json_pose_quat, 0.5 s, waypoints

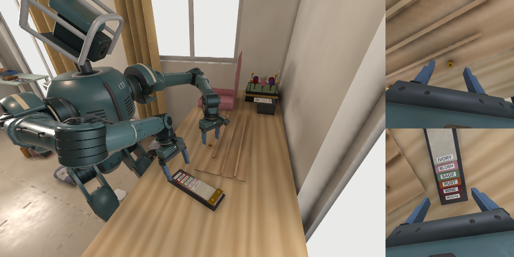R 357 71 49, 30 -1 -95, -4 -100 0, 100. L 365 321 47, 1 0 -100, -38 -93 -1, 69. Base. Camera 699 -300 563, -49 68 -54, 82 57 -3
{"right": {"position": [0.357, 0.071, 0.049], "rotation": [0.002, 0.988, -0.019, 0.151], "gripper": 0.100}, "left": {"position": [0.365, 0.321, 0.047], "rotation": [0.003, -0.981, 0.194, -0.004], "gripper": 0.069}, "base": [0.000, 0.000, 0.000]}

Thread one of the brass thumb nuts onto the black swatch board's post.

{"right": {"position": [0.357, 0.065, 0.028], "rotation": [0.002, 0.988, -0.024, 0.151]}, "left": {"position": [0.364, 0.320, 0.035], "rotation": [0.000, -0.974, -0.224, -0.006], "gripper": 0.034}}
